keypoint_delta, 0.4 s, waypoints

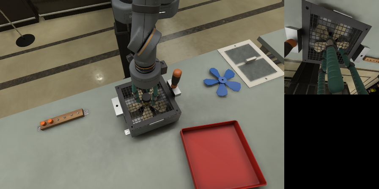R -6 584 327, 0 100 0, -19 0 -98, 60. Base. Camera 687, -4 86 50, 100 4 0

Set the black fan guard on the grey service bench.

R500500500494500471506500530
